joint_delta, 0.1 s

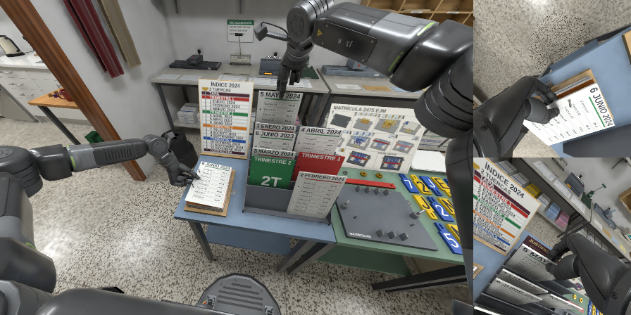R joints 115 11 -102 55 -88 75 -135, 627 -64 369, -9 0 -100, 100 -1 -9, 0, tips 15 40 124, 23 53 125, 6 54 124, -10 42 56, -22 42 51. L joints 84 59 -106 94 102 -58 126, 458 245 54, 8 -82 -57, 9 -56 82, 4, tips 15 -35 125, 24 -54 126, 6 -54 126, -10 -43 56, -22 -42 50. Torso joints 377. Base. Head 8 45. Camera 74 13 601, 70 10 -71, 14 -99 0

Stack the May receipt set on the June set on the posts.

R545497515491498518493500t503520491i497489495m499492496r500502499l500500500 L499505501500501499495508t500505500i500493500m500492500r500501502l500501501 B500500500
